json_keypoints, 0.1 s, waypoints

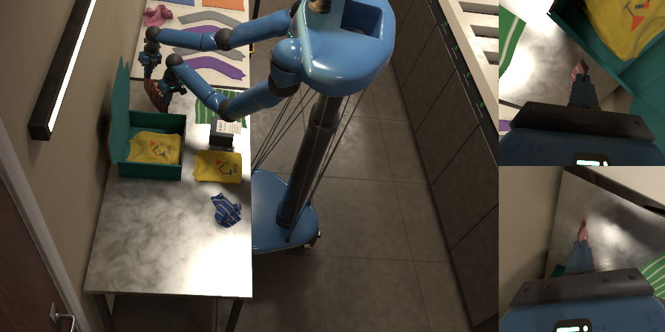R 726 -117 132, 13 13 -98, -69 -71 -18, 2. L 581 24 132, 13 12 -98, 68 71 18, 2. Base. Camera 53 1448 1653, 4 -62 -79, -96 -23 13
{"right": {"points": [710.6, -132.5, 250.3, 733.4, -109.6, 134.2, 718.2, -125.2, 130.3]}, "left": {"points": [566.3, 9.0, 250.2, 589.0, 31.6, 134.0, 573.9, 16.0, 130.1]}, "base": [0.0, 0.0, 0.000]}

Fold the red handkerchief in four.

{"right": {"points": [709.5, -132.7, 250.0, 731.6, -110.9, 133.7, 717.8, -124.9, 130.2]}, "left": {"points": [567.0, 8.6, 250.2, 588.4, 30.8, 133.8, 574.5, 16.8, 130.3]}, "base": [-0.4, 0.3, 0.000]}
